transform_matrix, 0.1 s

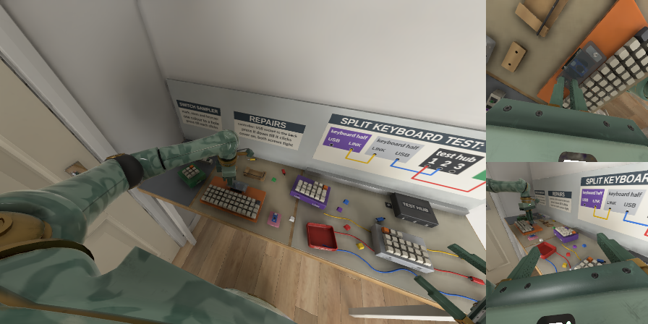R 351 -366 165, 65 76 -9, 75 -61 24, 110. L 474 224 51, 0 0 -100, -88 -47 0, 13. Base. Head 21 47. Camera 117 28 598, 64 24 -73, 36 -93 0
right matrix: -0.123 0.752 0.647 0.351 0.226 -0.614 0.756 -0.366 0.966 0.240 -0.095 0.165; gripper: 0.110
left matrix: 0.467 -0.884 -0.002 0.474 -0.884 -0.467 0.004 0.224 -0.005 0.000 -1.000 0.051; gripper: 0.013
base: 0.000 0.000 0.000
head: 0.363 0.821

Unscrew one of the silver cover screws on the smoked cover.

right matrix: -0.123 0.752 0.647 0.351 0.226 -0.614 0.756 -0.366 0.966 0.240 -0.094 0.165
left matrix: 0.627 -0.779 -0.003 0.475 -0.779 -0.627 0.004 0.224 -0.005 0.000 -1.000 0.051; gripper: 0.000
head: 0.362 0.821
